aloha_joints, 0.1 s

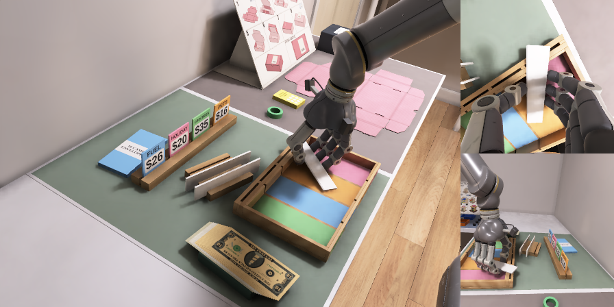R joints 33 17 -1 118 -9 43 84, 477 -266 38, 12 -6 -99, -64 -77 -3, 34, tips 0 -31 176, 30 26 178, 0 26 178, -30 26 178. Torso joints 599. Camera 330 522 602, 33 -73 -60, -87 -48 10
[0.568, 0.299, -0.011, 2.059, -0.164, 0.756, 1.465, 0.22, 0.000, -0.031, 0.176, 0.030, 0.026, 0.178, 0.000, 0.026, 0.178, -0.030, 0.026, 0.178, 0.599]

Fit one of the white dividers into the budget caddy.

[0.567, 0.288, -0.012, 2.055, -0.168, 0.772, 1.461, 0.13, 0.000, -0.024, 0.174, 0.030, 0.022, 0.177, 0.000, 0.021, 0.177, -0.030, 0.022, 0.177, 0.599]
